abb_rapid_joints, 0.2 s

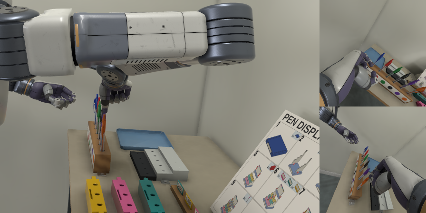R joints 103 40 -114 129 31 -41 82, 467 -2 956, 17 26 -95, 72 63 29, 0, tips 21 45 80, 17 48 124, 7 43 75, -10 40 66, -22 39 60. L joints 23 73 -47 101 164 -18 -23, 537 262 899, 12 -93 -34, -99 -13 0, 7, tips 18 -31 106, 18 -63 108, 6 -44 74, -10 -41 66, -22 -39 60. Torso joints 660. Camera -258 -826 1245, 73 64 -23, 68 -73 13
T_ROB_R: MoveAbsJ [102.6,40.1,-114.1,129.3,31.3,-40.8,81.8], vmax, fine, tool0;
T_ROB_R: g_MoveTo 0.0;
T_ROB_R: Set_thumb [21.3,44.5,80.0];
T_ROB_R: Set_index [17.3,47.8,124.4];
T_ROB_R: Set_middle [6.6,43.2,74.6];
T_ROB_R: Set_ring [-10.1,40.3,66.1];
T_ROB_R: Set_little [-22.2,38.7,60.1];
T_ROB_L: MoveAbsJ [22.7,72.6,-46.6,101.4,163.8,-18.0,-22.6], vmax, fine, tool0;
T_ROB_L: g_MoveTo 6.8;
T_ROB_L: Set_thumb [17.6,-31.4,106.1];
T_ROB_L: Set_index [18.0,-62.7,108.1];
T_ROB_L: Set_middle [6.3,-43.6,73.9];
T_ROB_L: Set_ring [-9.9,-40.6,65.9];
T_ROB_L: Set_little [-21.7,-38.7,59.9];
Set_torso [659.7];

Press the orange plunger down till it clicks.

T_ROB_R: MoveAbsJ [102.6,40.1,-114.1,129.4,31.3,-40.9,81.9], vmax, fine, tool0;
T_ROB_R: Set_thumb [21.3,44.5,79.9];
T_ROB_R: Set_index [17.3,47.6,124.7];
T_ROB_R: Set_middle [6.6,43.2,74.5];
T_ROB_R: Set_ring [-10.1,39.9,66.2];
T_ROB_R: Set_little [-22.3,38.7,60.5];
T_ROB_L: g_MoveTo 7.2;
T_ROB_L: Set_thumb [17.8,-31.0,106.7];
T_ROB_L: Set_index [18.0,-62.9,108.2];
T_ROB_L: Set_middle [6.3,-43.7,74.0];
T_ROB_L: Set_ring [-9.9,-40.7,66.0];
T_ROB_L: Set_little [-21.4,-38.6,59.8];
